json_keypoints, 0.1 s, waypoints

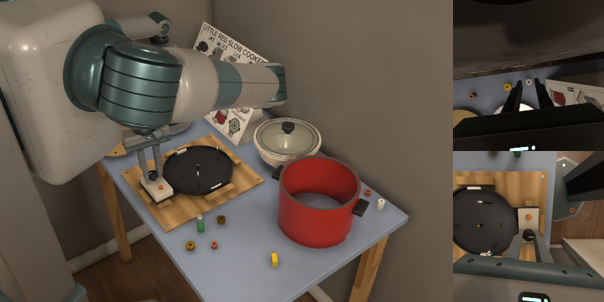R 343 85 70, 0 0 -100, -88 47 0, 29. L 746 415 63, 4 13 -99, 95 -33 0, 33. Base. Camera -306 -674 961, 62 46 -64, 58 -81 -2
{"right": {"points": [343.0, 85.9, 190.5, 364.2, 74.0, 70.5, 321.2, 96.7, 70.5]}, "left": {"points": [740.8, 399.6, 181.5, 771.3, 406.7, 62.7, 720.9, 424.1, 62.7]}, "base": [0.0, 0.0, 0.000]}

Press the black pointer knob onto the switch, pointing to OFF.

{"right": {"points": [342.3, 84.3, 187.6, 351.9, 77.3, 67.8, 334.5, 87.1, 67.5]}, "left": {"points": [741.7, 399.2, 181.0, 772.1, 406.5, 62.1, 721.6, 423.9, 62.2]}, "base": [0.3, -0.3, 0.000]}
